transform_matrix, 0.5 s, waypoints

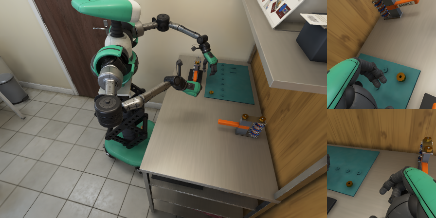R 457 -192 196, 16 63 -76, 97 -25 -1, 27, tips 15 17 124, 15 76 126, 6 43 74, -10 40 66, -21 39 59. L 606 51 142, -1 -1 -100, -61 79 0, 42, tips 15 -18 124, 24 -76 125, 6 -76 126, -10 -40 66, -21 -39 60. Base. Camera 261 -956 815, 2 70 -71, 100 -4 -1
right matrix: 0.196 0.967 0.161 0.457 0.732 -0.254 0.632 -0.192 0.652 -0.006 -0.758 0.196; gripper: 0.027; thumb: 0.015 0.017 0.124; index: 0.015 0.076 0.126; middle: 0.006 0.043 0.074; ring: -0.010 0.040 0.066; little: -0.021 0.039 0.059
left matrix: -0.792 -0.610 -0.009 0.606 -0.610 0.792 -0.013 0.051 0.015 -0.004 -1.000 0.142; gripper: 0.042; thumb: 0.015 -0.018 0.124; index: 0.024 -0.076 0.125; middle: 0.006 -0.076 0.126; ring: -0.010 -0.040 0.066; little: -0.021 -0.039 0.060
base: 0.000 0.000 0.000

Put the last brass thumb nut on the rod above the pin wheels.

right matrix: 0.197 0.967 0.160 0.457 0.733 -0.254 0.631 -0.192 0.651 -0.007 -0.759 0.196; index: 0.015 0.076 0.125
left matrix: -0.314 -0.950 -0.009 0.637 -0.949 0.314 -0.017 -0.013 0.019 0.003 -1.000 0.083; gripper: 0.043; middle: 0.006 -0.075 0.126
